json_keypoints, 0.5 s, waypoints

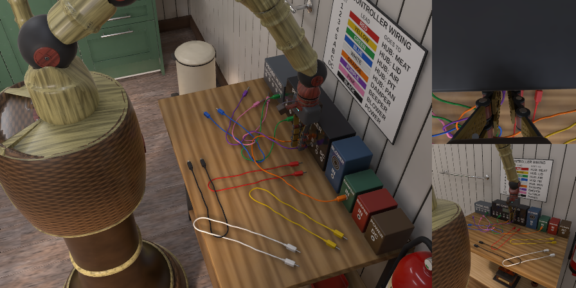R 692 -56 60, -2 0 -100, 2 -100 0, 12. Base. Camera 160 -952 1088, 19 68 -71, 96 -29 -3
{"arm": {"points": [693.9, -55.7, 180.1, 691.4, -40.2, 60.0, 691.9, -71.9, 60.1]}, "base": [0.0, 0.0, 0.000]}

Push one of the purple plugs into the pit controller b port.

{"arm": {"points": [708.9, -55.9, 180.7, 707.2, -46.3, 60.6, 707.5, -66.3, 60.7]}, "base": [-0.1, 0.0, 0.000]}
